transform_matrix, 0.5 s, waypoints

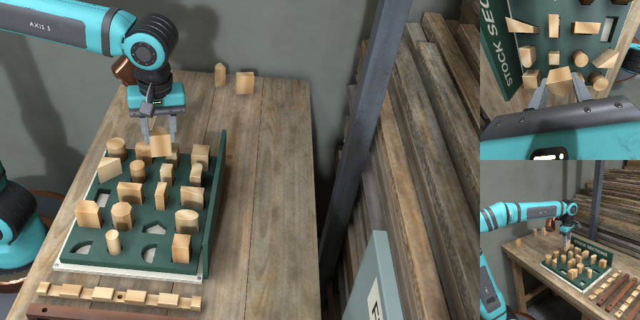R 524 -68 137, 0 1 -100, -98 -22 0, 43. Camera 695 -863 791, 0 75 -67, 100 3 4
matrix: 0.218 -0.976 -0.003 0.524 -0.976 -0.218 0.010 -0.068 -0.010 0.000 -1.000 0.137; gripper: 0.043

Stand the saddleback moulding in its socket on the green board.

matrix: 0.004 -1.000 -0.002 0.531 -1.000 -0.004 0.009 -0.202 -0.009 0.002 -1.000 0.135; gripper: 0.033
